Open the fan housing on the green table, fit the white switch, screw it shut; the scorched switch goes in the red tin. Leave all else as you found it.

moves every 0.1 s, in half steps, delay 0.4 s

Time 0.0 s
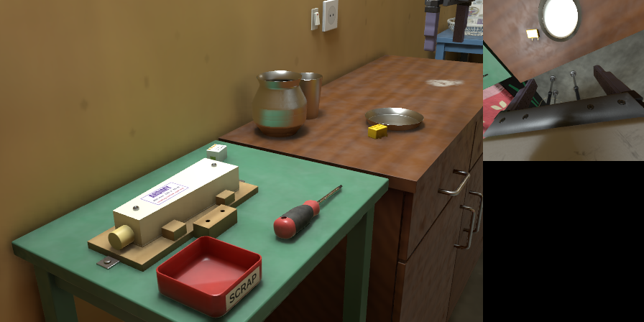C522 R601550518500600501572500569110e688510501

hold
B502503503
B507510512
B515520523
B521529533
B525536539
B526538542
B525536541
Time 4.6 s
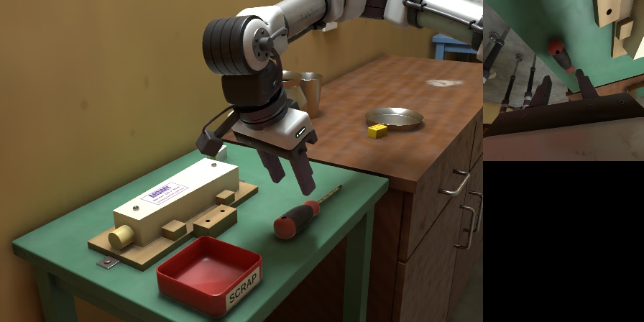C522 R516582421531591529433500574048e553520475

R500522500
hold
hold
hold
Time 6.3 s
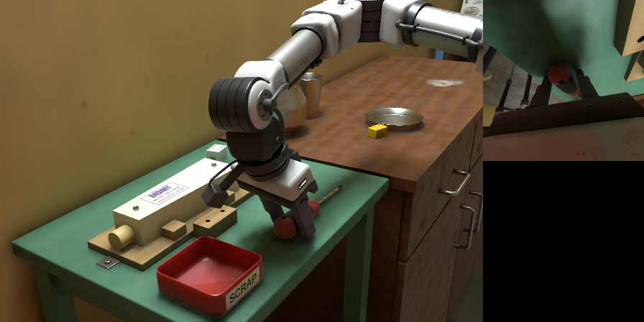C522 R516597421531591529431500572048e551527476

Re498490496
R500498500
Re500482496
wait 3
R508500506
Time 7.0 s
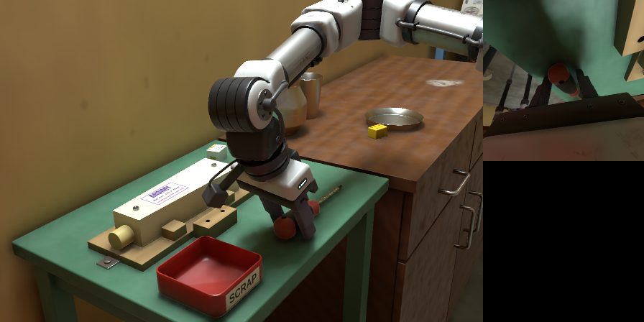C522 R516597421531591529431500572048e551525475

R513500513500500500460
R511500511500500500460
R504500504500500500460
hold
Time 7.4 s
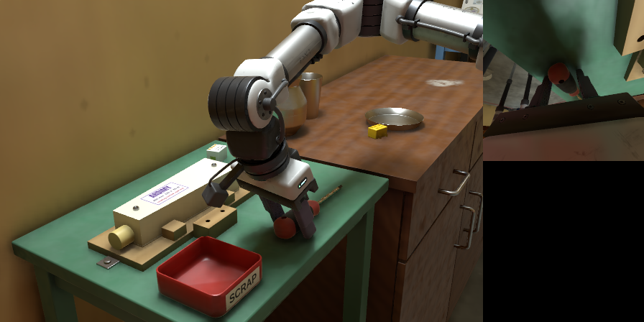C522 R516597421531591529431501572048e551524475

R500500500
R502500500500500500463
hold
R500500500
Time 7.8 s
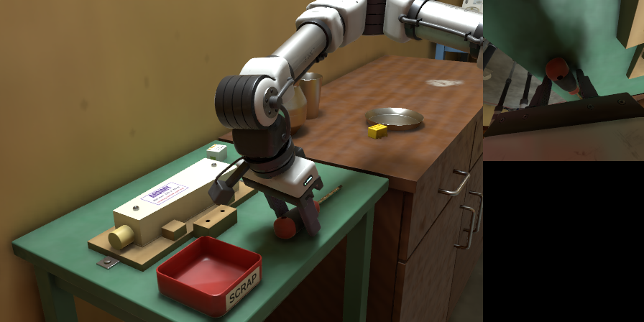C522 R518597423531591529431500572037e553524477

hold
hold
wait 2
R500500500502502500500
R500500500502506500500
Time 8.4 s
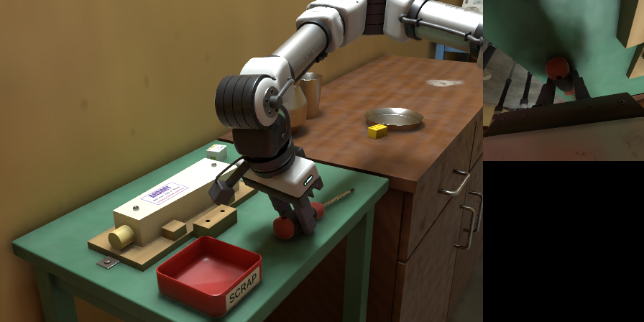C522 R518597423531591529431501572032e553524477

R500500500500510500500
R500500500500510500500
hold
R500500498500502500516
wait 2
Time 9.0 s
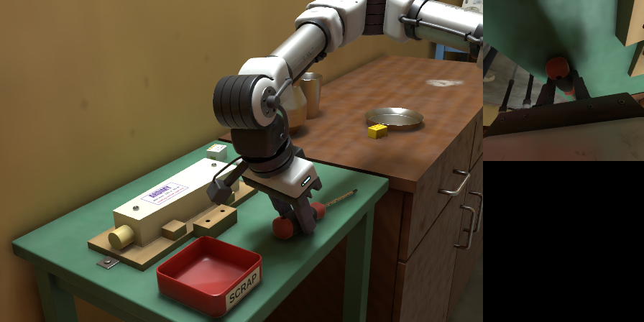C522 R518597423532591527435500576032e553524477

hold
hold
hold
hold
R500500502500496500500
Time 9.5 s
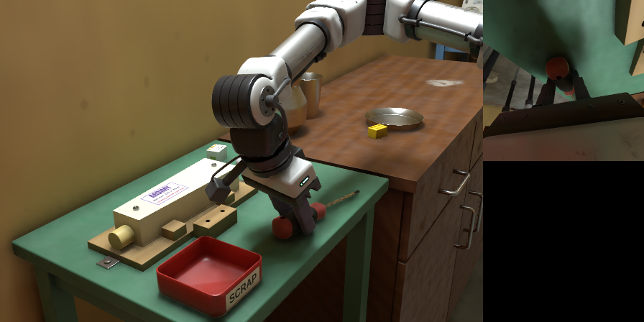C522 R518597423532591527436500577036e553524477

R500500500500492500500
R492500494500490500500
R487500489500490500500
R488500491
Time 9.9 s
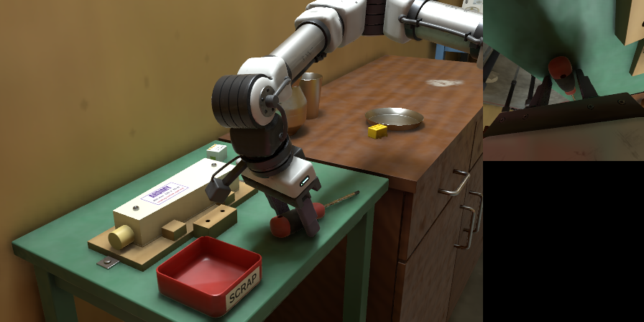C522 R518597423532591527436500576048e553524477

hold
hold
hold
R496500498500504500500
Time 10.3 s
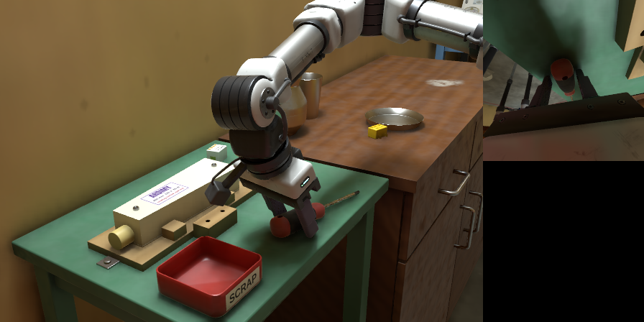C522 R517597422530591529431500572048e551524475

R492500498500506500500
hold
hold
hold
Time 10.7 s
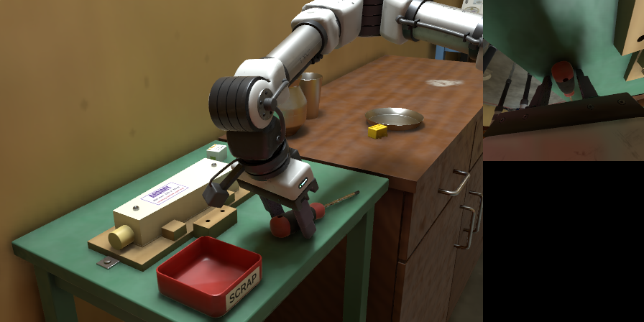C522 R516597421531591529431500572048e551525475

R500500500500500500495
hold
R500500500500500500495
R500500500500500500495
R500500500500500500495
R500500500500500500495
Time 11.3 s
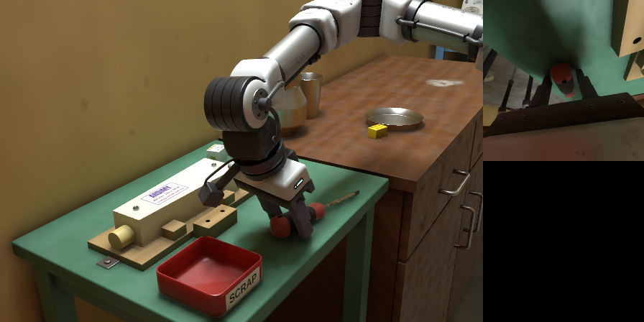C522 R515597421531591528432500574048e550525475

R500500500500500500495
R500500500500500500495
R500500500500500500495
hold
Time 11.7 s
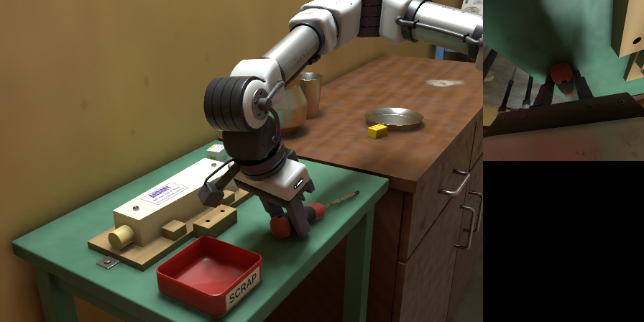C522 R515597421531591528432500574035e550525475

R500484500500500500495
R500456500500500500504
R496424504500504502500
R488400507498508506500
R469396514489522517500
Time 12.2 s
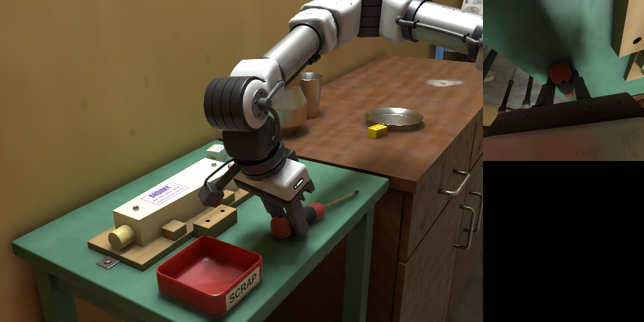C522 R515597421531591528432500574033e550524475

R449404523478540531500
R440416533474552543500
R444424537475556549500
R460426536481556553500
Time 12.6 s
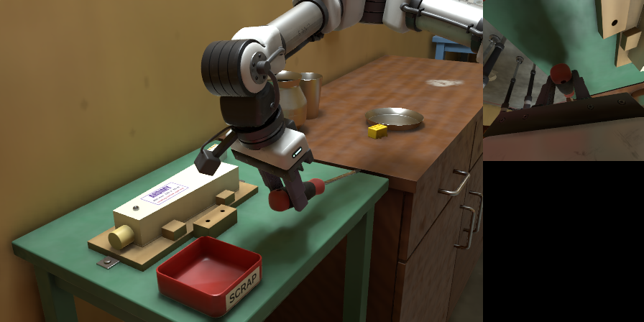C522 R514584422530592527434499575032e553518475

R474428535485556553500
R488432531491556554500
R499438526497556554500
R511444515503554554500e573490520
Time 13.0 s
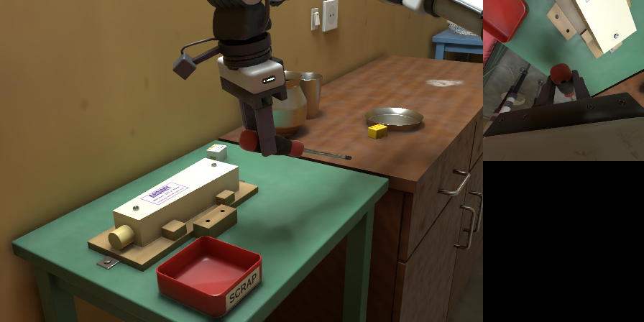C522 R503564429504600503467499594032e572512486

R522448503509554555500e550494511
R529456489513556553500e518494503
R533462478517556553500e475488487
R534468462521558549500e434454460
